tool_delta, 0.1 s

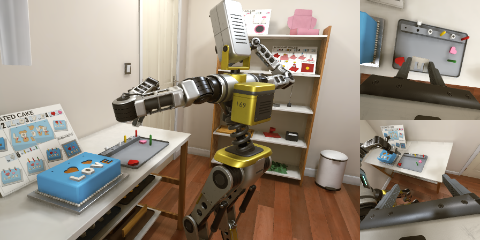R 285 41 1496, -77 62 -15, -15 5 99, 110. L -201 331 1178, -35 92 16, 42 0 91, 43. Base. Camera 527, 1 26 97, 100 -4 0

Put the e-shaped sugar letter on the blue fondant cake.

R500500500 L498455498512500474490 B500500500
